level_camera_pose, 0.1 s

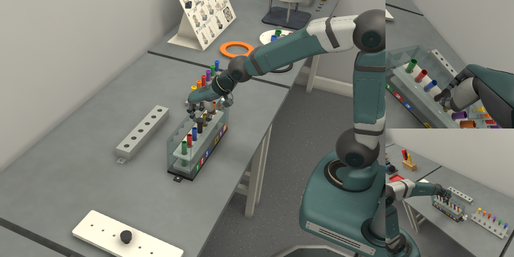R 37 811 1085, 1 100 5, -94 -1 35, 12, tips 16 28 124, 15 63 125, 6 45 63. Base. Camera 938, 1 62 79, 100 -2 0
R509703521501600505406499535012t500500500i500500500m500500500 B500500500

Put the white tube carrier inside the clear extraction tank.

R509703521501600505406499535000t501510497i501490497
